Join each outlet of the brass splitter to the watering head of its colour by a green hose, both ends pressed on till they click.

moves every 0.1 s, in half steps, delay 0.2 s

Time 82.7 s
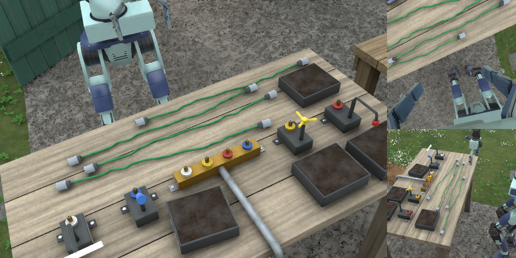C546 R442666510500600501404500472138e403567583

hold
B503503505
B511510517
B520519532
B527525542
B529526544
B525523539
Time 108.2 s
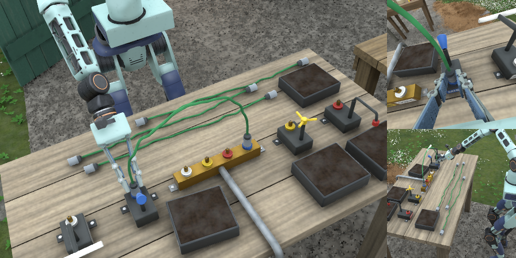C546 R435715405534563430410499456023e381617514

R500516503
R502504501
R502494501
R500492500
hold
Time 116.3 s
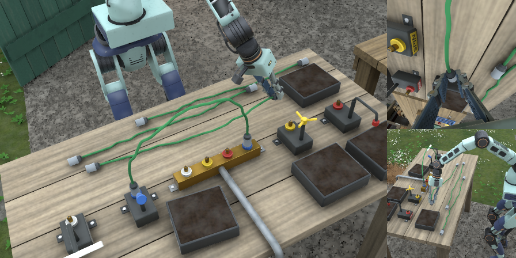C546 R541717488540592508422530554023e468603539

R508486472470478511500
R508486472468478509500
R506486471470478511500
R505486473470478511500
R505486473471478509500
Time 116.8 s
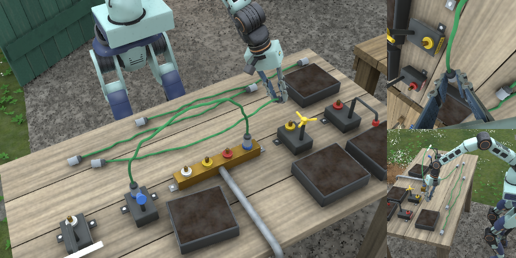C546 R543712479530594486409533524023e472602546

R505484473471478509500
R505484473470480511500
R506486471468480509500
R506488471468478509500
R505488470470478511500
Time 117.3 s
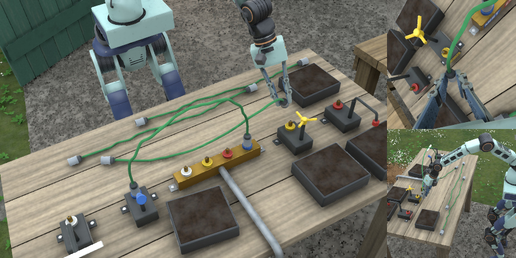C546 R545709472527591468404528498023e476602553

R504490471470478511500
R505490470470478511500
R506492468470478511500
R505498473471478509500
R506504478471480509500
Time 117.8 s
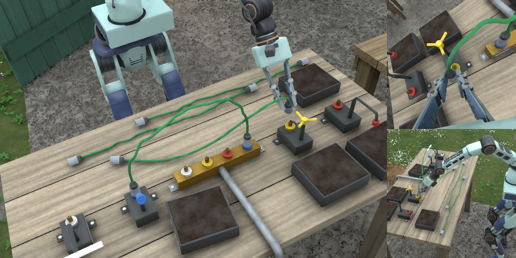C546 R546706462528580447406512469023e480603558

R504504483475482507500
R505506488479486506500
R502504494489492504500
hold
hold
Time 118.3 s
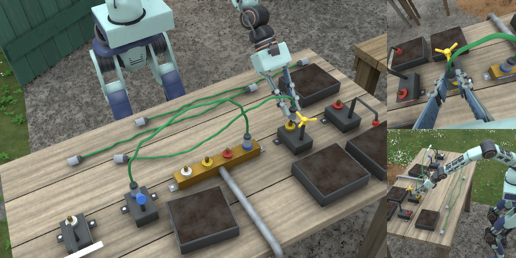C546 R547707459531571437410500456023e484607562

hold
hold
hold
hold
R495506496
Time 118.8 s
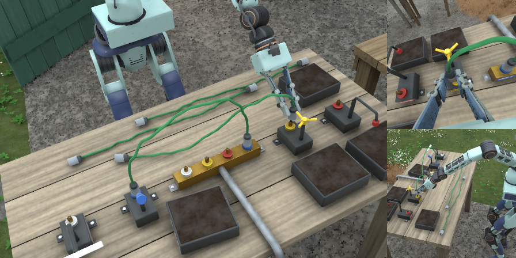C546 R547707459531572438410500456023e484607562

R494510492
R495514493
R497514497
R500516500
R500518500
R500518500
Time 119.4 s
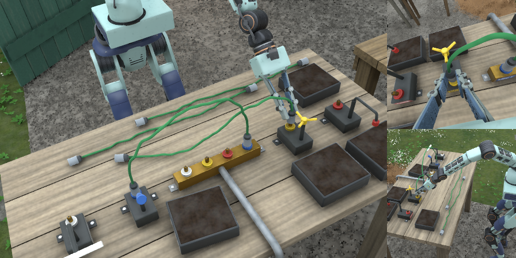C546 R546711458531572438410500456023e485608561

R498520499
R500528500
R499536502
R499542502
R497550503
